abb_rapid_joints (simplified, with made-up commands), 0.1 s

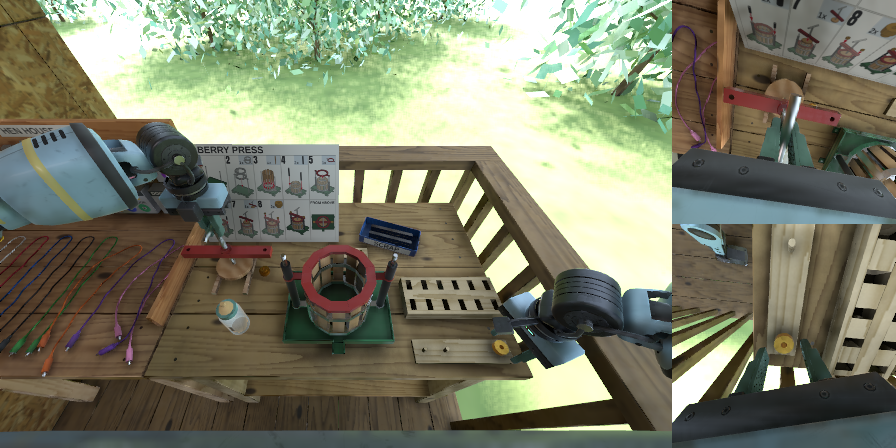R joints 104 77 -106 126 -112 68 -54, 354 -358 48, 0 0 -100, 95 32 0, 45. L joints 116 46 -91 90 -93 85 -136, 566 278 164, 0 0 -100, 0 -100 0, 12. Torso joints 363. Base. Head 0 48. Camera 208 0 587, 67 0 -75, 0 -100 0
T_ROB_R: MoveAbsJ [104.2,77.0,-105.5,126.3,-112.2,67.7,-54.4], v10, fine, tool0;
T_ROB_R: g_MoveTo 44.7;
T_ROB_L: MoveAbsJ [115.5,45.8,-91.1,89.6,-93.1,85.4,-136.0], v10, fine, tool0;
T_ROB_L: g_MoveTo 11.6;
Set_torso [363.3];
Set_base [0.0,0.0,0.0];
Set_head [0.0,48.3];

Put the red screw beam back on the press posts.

T_ROB_R: MoveAbsJ [104.1,77.1,-105.5,126.4,-112.3,67.6,-54.4], v10, fine, tool0;
T_ROB_L: MoveAbsJ [116.5,46.0,-90.6,90.0,-92.4,86.6,-135.9], v40, fine, tool0;
T_ROB_L: g_MoveTo 0.2;
